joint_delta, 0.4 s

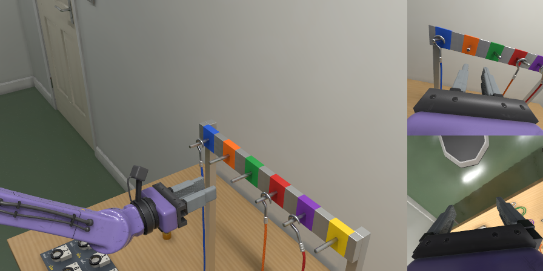R joints 121 6 64 109 95 73 -111, 356 51 242, 0 0 -100, 0 100 0, 94. L joints 151 24 -2 89 6 41 139, 720 477 542, 91 41 0, 41 -91 7, 32. Torso joints 784. Base. Camera 586 -276 1149, 15 84 -53, 98 -18 -1

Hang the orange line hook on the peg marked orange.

R499500500500500499500500 L423356553431683527433500
